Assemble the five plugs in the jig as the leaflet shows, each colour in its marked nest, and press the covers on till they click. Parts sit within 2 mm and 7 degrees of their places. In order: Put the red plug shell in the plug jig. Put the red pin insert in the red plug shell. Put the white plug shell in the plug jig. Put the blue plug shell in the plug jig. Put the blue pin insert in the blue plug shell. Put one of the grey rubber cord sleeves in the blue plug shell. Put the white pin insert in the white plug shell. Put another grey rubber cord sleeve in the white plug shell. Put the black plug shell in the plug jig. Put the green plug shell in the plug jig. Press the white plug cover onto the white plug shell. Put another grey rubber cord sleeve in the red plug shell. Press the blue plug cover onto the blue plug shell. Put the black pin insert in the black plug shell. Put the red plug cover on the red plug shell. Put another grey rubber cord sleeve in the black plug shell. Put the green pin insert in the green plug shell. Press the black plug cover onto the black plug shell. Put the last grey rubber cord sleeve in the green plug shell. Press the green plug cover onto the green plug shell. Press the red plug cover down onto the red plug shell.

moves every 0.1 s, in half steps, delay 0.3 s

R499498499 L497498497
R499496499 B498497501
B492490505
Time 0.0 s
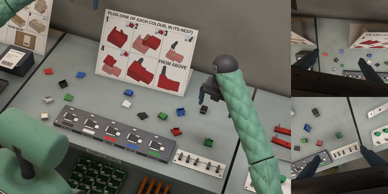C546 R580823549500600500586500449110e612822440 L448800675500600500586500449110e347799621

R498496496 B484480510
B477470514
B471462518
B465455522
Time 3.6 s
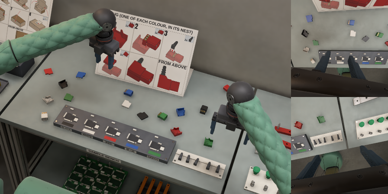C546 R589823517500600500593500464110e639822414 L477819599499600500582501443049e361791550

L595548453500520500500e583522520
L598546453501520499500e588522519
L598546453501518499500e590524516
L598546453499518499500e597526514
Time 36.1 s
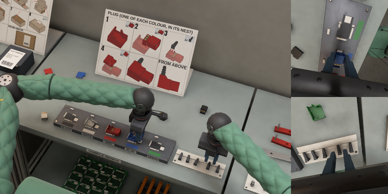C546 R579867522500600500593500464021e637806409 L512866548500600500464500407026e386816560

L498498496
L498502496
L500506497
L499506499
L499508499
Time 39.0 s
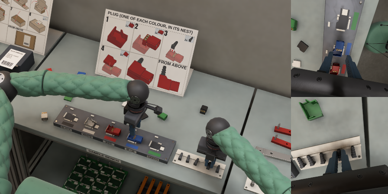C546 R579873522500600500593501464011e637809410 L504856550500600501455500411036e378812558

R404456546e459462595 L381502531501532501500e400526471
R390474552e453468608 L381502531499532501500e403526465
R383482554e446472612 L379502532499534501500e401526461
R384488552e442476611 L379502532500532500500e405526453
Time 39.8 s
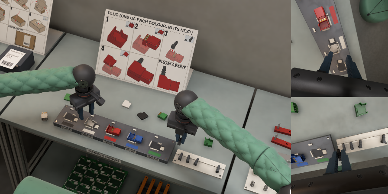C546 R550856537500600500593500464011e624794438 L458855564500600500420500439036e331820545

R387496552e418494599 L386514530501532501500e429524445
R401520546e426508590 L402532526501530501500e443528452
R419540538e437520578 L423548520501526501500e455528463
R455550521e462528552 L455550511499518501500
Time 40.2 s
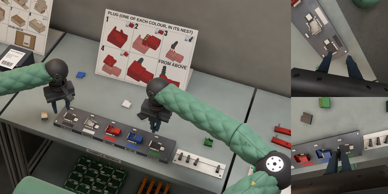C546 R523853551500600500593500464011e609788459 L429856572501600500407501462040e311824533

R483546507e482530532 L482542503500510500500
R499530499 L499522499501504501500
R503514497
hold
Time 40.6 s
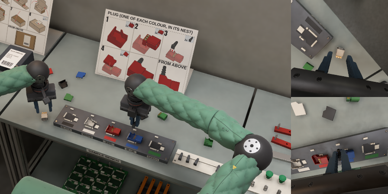C546 R506861559500600500593500464011e597790473 L412865578500600499402500480040e300829524

R500500497
hold
hold
hold
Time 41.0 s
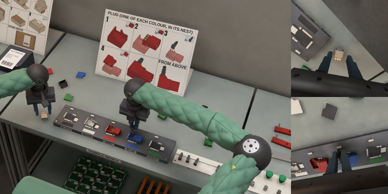C546 R505865559500600500593500464011e597792474 L412868578500600500402500482040e299830523

L501496496
R503498497 L502496494
R507498495 L505496494
hold
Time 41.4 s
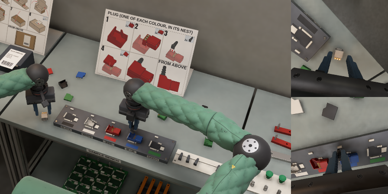C546 R505865560500600500593500464011e597792474 L412869578500600500402500482040e299830523

hold
hold
hold
R498498496
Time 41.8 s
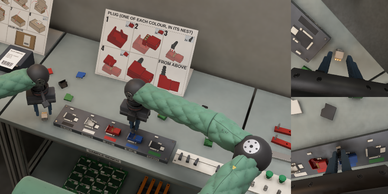C546 R506866559500600500593500464011e598792473 L412869577500600500402500482040e300830523

R497500495500498500500
R498502496
R500504497
R501506499
R501508499
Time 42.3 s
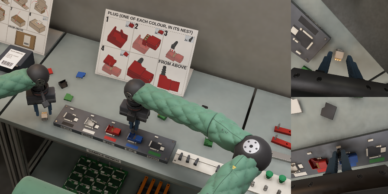C546 R505866559500600500593500464011e598792474 L412869577500600500402500482040e300830523

R501508499
R501506499
R501504499
R501506499
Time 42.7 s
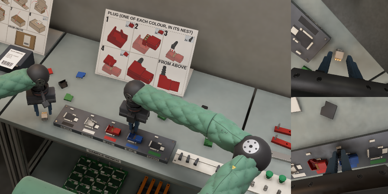C546 R505868559500600500594500465011e598793474 L412869577500600500402500482040e300830523

R500506497
R500504497
hold
hold
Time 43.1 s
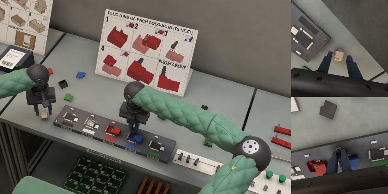C546 R505870559500600500594500465011e598794475 L412869577500600500402500482040e300830523

hold
hold
R500498497
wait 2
R498498496500500500514 L501512499
R500498497500500500509 L503528500
L503534500
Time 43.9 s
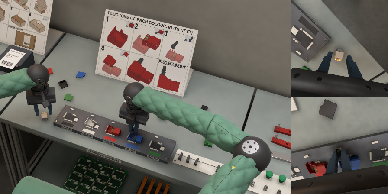C546 R505870559500600500594500465011e598795475 L412869577500600500402500482040e300830523

L501528499500500500474
R500496497 L500514497
hold
hold
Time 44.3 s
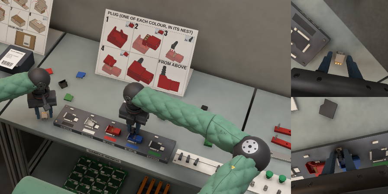C546 R505871559500600500594500465019e598795475 L413874578500600500402500482040e300832523

R501494499
R501482499
R503464497e492486501
R514442491
R529428483500498500500 L501496499
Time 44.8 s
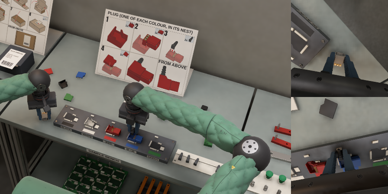C546 R505870559500600500594500465020e598795475 L412876578500600500402500482026e299832523

R562442466500496500500 L503482497
R591466452500496500500e558500437 L505464497500498500500
R604488445500496500500e566510428 L525442493500484500500
R607494442500496500500e566516425 L549430490500468500500
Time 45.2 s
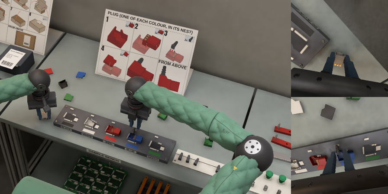C546 R507860558500600500594500465020e599790471 L412876578500600500402500482026e299832523

R607500442500496500500e563522422 L577430485500452500500
R607502442500496500500e560526420 L598438480500440500500
R606504444499496499500e557530420 L612458476500436500500e589470568
R606506444499496499500e553532419 L620476473500434500500e596472569
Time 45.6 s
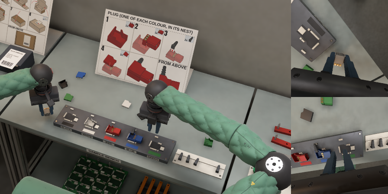C546 R527856547500600501595500468020e613790454 L417866576500600500404500471026e303829526

R589522451e544534432 L620494470500434500500e599482563
R573538460500498500500e534538447 L617508470500436500500e599488561
R544544475e521532473 L609518473500444500500
R521540489500498500500 L593524476500454500500
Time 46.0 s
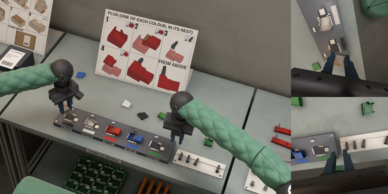C546 R549857535500600500596500471020e626795434 L440857572500600500427500432026e320822538

R503522497 L566528483501472499500
L538528491
L514520493
L503510497
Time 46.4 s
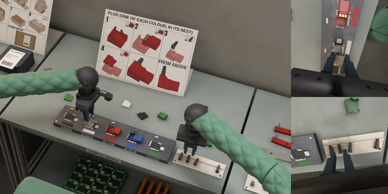C546 R560866530500600500596500472020e631801426 L462860566499600500459499409026e338820548

L499504499
hold
hold
hold
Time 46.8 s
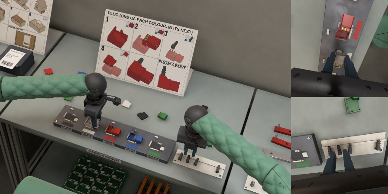C546 R560867529500600500596500472020e632802425 L467865565500600500464500407026e343822551

hold
hold
L496498499
R496496499 L494498500
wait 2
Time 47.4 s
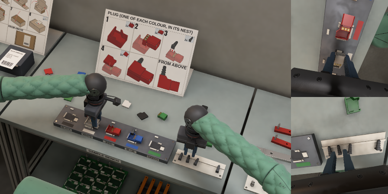C546 R560867529500600500596500472020e632802425 L467866565500600500464500407026e343822551

hold
hold
L501502499
L503506497
L500508497
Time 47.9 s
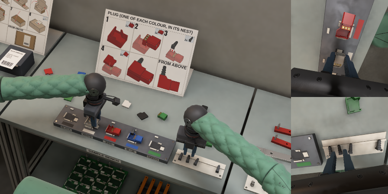C546 R559867530500600500596500472020e631802426 L467866565500600500464500407026e342822550

L500508497
L499508499
L499508499
L496508499
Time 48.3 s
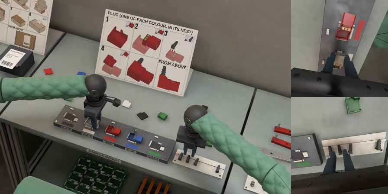C546 R559867530500600500596500472020e631802426 L467868565500600500464500407026e342823551

L496506499
L497504500
L499502499
hold
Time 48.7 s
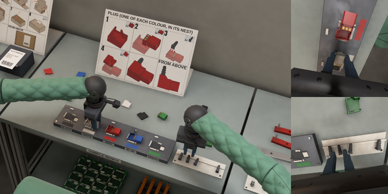C546 R559867530500600500596500472020e631802426 L467870565500600500464500407026e342824551

hold
R500514500 L499498499500500500515
R500530500500502500500 L499498499500500500510
R500536500
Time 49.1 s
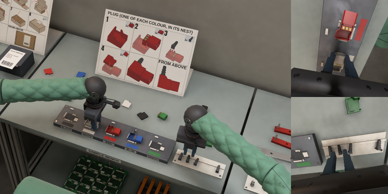C546 R559867530500600500596500472020e631802426 L467870565500600500464500407026e342824551

R500530497500500500480 L499496499
R500516497500500500500
hold
hold
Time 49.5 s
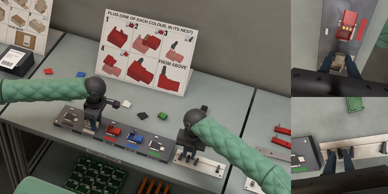C546 R560873530500600500596500472020e632804426 L467871565500600500464500407036e342825551

L499494499
L499482499
L497464500
L492438509500506500500e506476500
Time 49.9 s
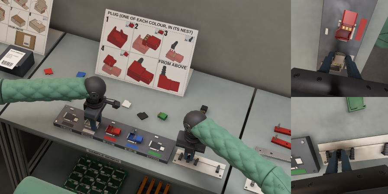C546 R560874530500600500596500472010e632805426 L467870565500600500464500407036e342824551

R499494499 L483422522500512500500e503470497
R499480499e494490510 L462432552500518500500e488482492
R494460500 L443460580500524500500e475500489
R475438510 L431484596500526500500
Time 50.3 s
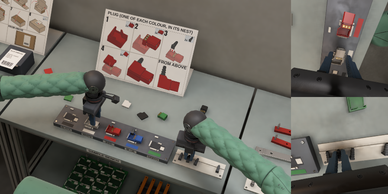C546 R560875530500600500596500472010e632805427 L466861567500600500461500408036e342821550

R452426519499502499500 L428496599500526500513
R423436533e458462572 L428502599500526500500
R401454543500502500500e443460591 L430502601503526500500
R385472548500502500500e435470603 L428504602503526500500
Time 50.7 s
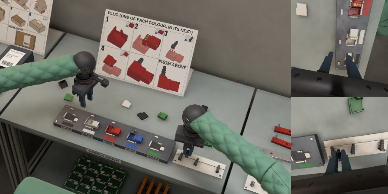C546 R557865531500600500596500471010e631802427 L455854584500600499446499416036e336819547

R387484549501504501500e433480603 L431504596501526501500
R384488550e427484604 L434506596501526501500
R387488549501502501500e423486600 L436510593501526501500
R385490548500502500500e417492600 L443532583503526500500
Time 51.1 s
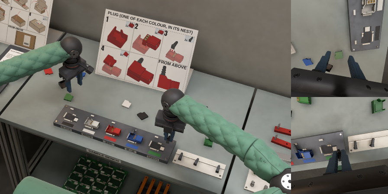C546 R536857541500600499595499470010e621793443 L440855606500600499431500428049e331822545

R385490548500504500500e414494595 L457550564503522500500
R385488548e409494591 L477554535501516501500
R384488550503502500500e405496587 L492542512
R387488549503502500500e402500584 L500522500
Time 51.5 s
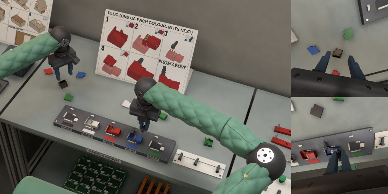C546 R512856552500600499595499468010e605788463 L428860625500600500419500442049e331824545

R387490549501504501500e397504580
R387494549e396510576
R388504548501502501500e394516572
R401522543e403526564 L503496497500502500500
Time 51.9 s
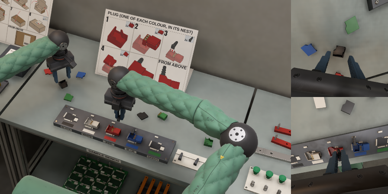C546 R488854564501600499594499466010e586785480 L425868628500600500416500446049e330827545

R416540535501502501500e414536558
R450546520
R481542507
R497528500 L503494497
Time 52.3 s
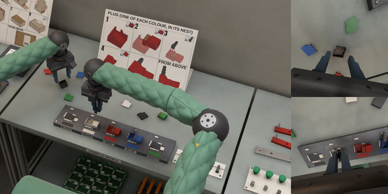C546 R466857574500600499593499464010e566786494 L425869628500600500415500447049e330827545

R500516497
hold
hold
hold
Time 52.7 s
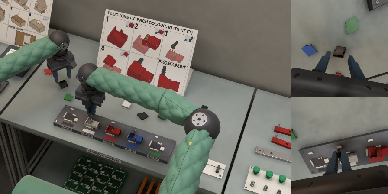C546 R461865577500600500593500464010e560791499 L426868628500600500415500447049e331827545

hold
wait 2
R504496496 L503496497
R507496495 L504494496
hold
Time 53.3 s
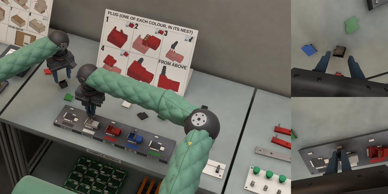C546 R461866577500600500593500464010e560791499 L425868628500600500415500447049e330827545

L503496497
R500498497
hold
R500498497
